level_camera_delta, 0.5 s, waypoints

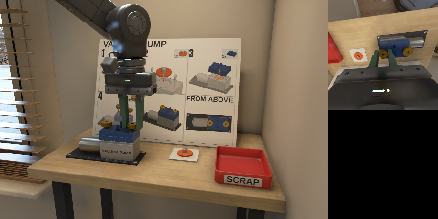R -76 181 554, 0 100 0, -97 0 25, 25. Camera 273, 0 26 97, 100 0 0

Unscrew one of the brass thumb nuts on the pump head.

R500501500500374500476
